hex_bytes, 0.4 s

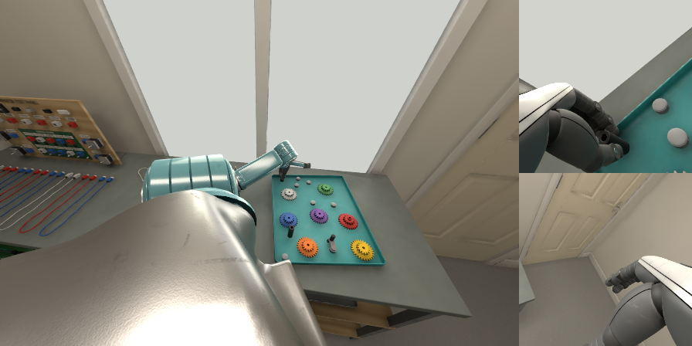R 408 71 -63, 0 100 0, 95 0 32, 96, tips 15 -12 123, 21 106 124, 4 106 125. L 106 536 587, 0 100 0, -3 0 -100, 9, tips 15 -34 124, 23 -58 125, 6 -58 125. Base. Head 71 42. Camera 576, 0 66 75, 100 0 0

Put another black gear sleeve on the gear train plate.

8008008008008008000008008008008008008008008008007897F2714800800800FFF800800800800800800800800800800800800800800
